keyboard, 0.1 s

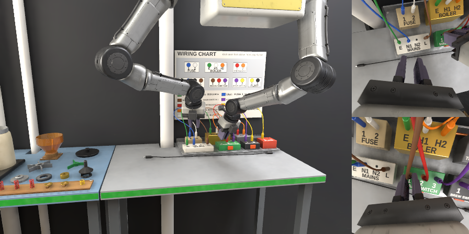R 228 289 1047, -23 88 41, 88 0 48, 11. L 83 213 975, 9 88 46, 98 0 -20, 21. Base. Camera 368, 0 19 98, 100 0 0

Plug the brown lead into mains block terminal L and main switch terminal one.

R> f2 x11
